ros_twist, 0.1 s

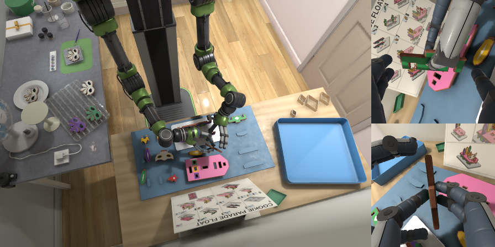R 630 146 145, 53 73 -43, 68 -67 -28, 6, tips 0 -13 145, 12 11 147, -12 11 146. L 611 170 152, 78 -43 -45, -60 -30 -75, 122, tips 0 70 145, 12 -69 146, -12 -69 147. Base. Camera 904 -37 1172, -38 8 -92, 23 97 -1

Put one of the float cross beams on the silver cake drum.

right_twist: {linear: {x: 0.000, y: 0.000, z: 0.000}, angular: {x: 0.00, y: 0.00, z: 0.00}}
right_gripper: {position: 0.000}
right_thumb: {thumb_x: 0.000, thumb_y: 0.000, thumb_z: 0.000}
right_index: {index_x: 0.000, index_y: 0.000, index_z: 0.000}
right_middle: {middle_x: 0.000, middle_y: 0.000, middle_z: 0.000}
left_twist: {linear: {x: -0.003, y: 0.003, z: -0.001}, angular: {x: 0.00, y: 0.00, z: 0.00}}
left_gripper: {position: 0.122}
left_thumb: {thumb_x: 0.000, thumb_y: 0.000, thumb_z: 0.000}
left_index: {index_x: 0.000, index_y: 0.000, index_z: 0.000}
left_middle: {middle_x: 0.000, middle_y: 0.000, middle_z: 0.000}
cmd_vel: {linear: {x: 0.000, y: 0.000}, angular: {z: 0.00}}
